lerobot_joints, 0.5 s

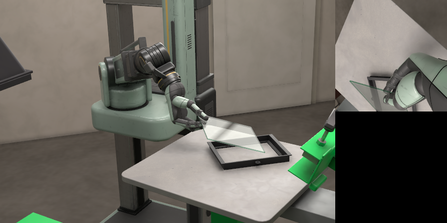R joints -47 109 57 45 20 -69 136, 425 527 1027, 9 98 -17, 18 -18 -97, 0, tips 15 39 124, 22 53 125, 5 53 125, -12 52 121. Torso joints 490. Camera 1632 1186 1575, -79 -50 -35, -52 85 -5
{"j1.pos": -47.2, "j2.pos": 109.1, "j3.pos": 57.1, "j4.pos": 44.9, "j5.pos": 20.4, "j6.pos": -69.4, "j7.pos": 135.7, "grip.pos": 0, "thumb_x.pos": 15.2, "thumb_y.pos": 39.3, "thumb_z.pos": 124.4, "index_x.pos": 22.0, "index_y.pos": 52.6, "index_z.pos": 125.2, "middle_x.pos": 4.8, "middle_y.pos": 52.5, "middle_z.pos": 124.5, "ring_x.pos": -12.2, "ring_y.pos": 51.7, "ring_z.pos": 121.2, "t1.pos": 490.2}

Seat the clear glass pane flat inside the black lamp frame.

{"j1.pos": -47.1, "j2.pos": 106.4, "j3.pos": 55.1, "j4.pos": 43.1, "j5.pos": 20.8, "j6.pos": -66.7, "j7.pos": 134.6, "grip.pos": 1, "thumb_x.pos": 19.1, "thumb_y.pos": 73.4, "thumb_z.pos": 106.4, "index_x.pos": 19.4, "index_y.pos": 33.2, "index_z.pos": 115.3, "middle_x.pos": 5.0, "middle_y.pos": 45.2, "middle_z.pos": 120.1, "ring_x.pos": -11.6, "ring_y.pos": 48.5, "ring_z.pos": 119.9, "t1.pos": 490.2}
